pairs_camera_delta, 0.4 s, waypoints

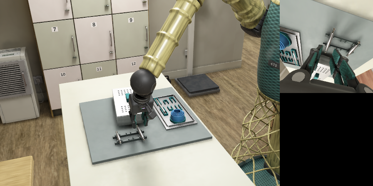R -3 105 1213, -6 61 79, -96 17 -21, 33. Base. Camera 763, -4 -87 -48

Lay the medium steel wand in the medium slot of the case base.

position x=+0 y=+9 z=+3 rotation rx=-0.1 ry=-0.3 rz=+0.3 | base forward=+0 left=+0 turn_left=+0.0
